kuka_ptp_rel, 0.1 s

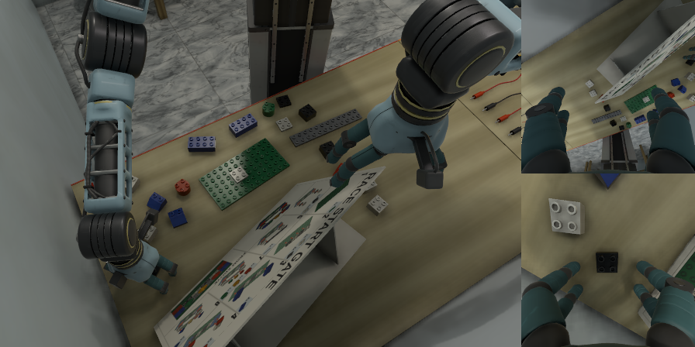R joints 28 23 -21 54 30 -77 -64, 507 -335 23, 0 0 -100, 40 92 0, 74, tips 19 -45 130, 19 46 131, -19 45 130, -19 -45 130. L joints 74 25 -71 97 -103 104 -23, 462 60 331, 0 0 -100, -2 -100 0, 112, tips 19 66 131, 19 -66 131, -19 -66 131, -19 66 131. Torso joints 841. Base. Camera 715 -125 792, -48 3 -88, 6 100 0

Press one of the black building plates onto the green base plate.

R: PTP_REL {A1 0.17, A2 -0.17, A3 -0.06, A4 -0.66, A5 -0.04, A6 0.43, A7 -0.18}
R: GRIP(45.9)
R: SET_thumb({thumb_x 0.0, thumb_y 7.1, thumb_z -6.3})
R: SET_index({index_x 0.0, index_y -9.7, index_z -7.7})
R: SET_middle({middle_x 0.0, middle_y -8.4, middle_z -6.9})
R: SET_ring({ring_x 0.0, ring_y 8.4, ring_z -6.9})
